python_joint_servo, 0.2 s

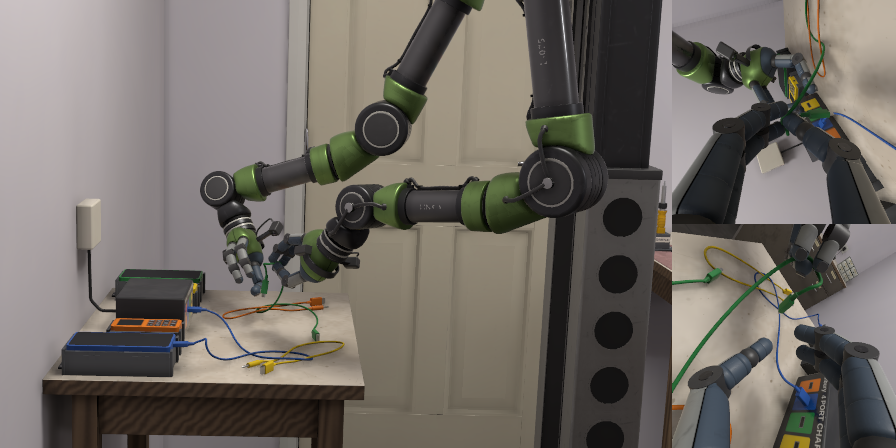R joints 11 19 53 23 -103 -90, 480 -129 908, -13 92 -36, 49 37 79, 22, tips 0 -20 145, 12 19 146, -12 19 147. L joints -37 -18 101 -5 -46 -27, 424 -72 957, 57 -77 -28, 13 43 -90, 0, tips 0 7 147, 12 -5 148, -12 -5 148. Torso joints 788. Base. Camera 393 1727 1347, -4 -98 -17, -100 3 3
right.servo_j([0.187, 0.327, 0.930, 0.403, -1.801, -1.565])
right.gripper.move(0.022)
right.move_thumb(0.000, -0.020, 0.145)
right.move_index(0.012, 0.019, 0.146)
right.move_middle(-0.012, 0.019, 0.147)
left.servo_j([-0.638, -0.317, 1.771, -0.082, -0.802, -0.464])
left.gripper.move(0.000)
left.move_thumb(0.000, 0.007, 0.147)
left.move_index(0.012, -0.005, 0.148)
left.move_middle(-0.012, -0.005, 0.148)
torso.move(0.788)
base.move(0.000, 0.000, 0.000)

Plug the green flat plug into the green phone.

right.servo_j([0.204, 0.271, 0.961, 0.512, -1.799, -1.438])
right.gripper.move(0.017)
right.move_thumb(0.000, -0.018, 0.145)
right.move_index(0.012, 0.018, 0.146)
right.move_middle(-0.012, 0.018, 0.147)
left.servo_j([-0.650, -0.330, 1.770, -0.075, -0.787, -0.360])
left.move_thumb(0.000, 0.000, 0.144)
left.move_index(0.012, 0.002, 0.145)
left.move_middle(-0.012, 0.001, 0.145)
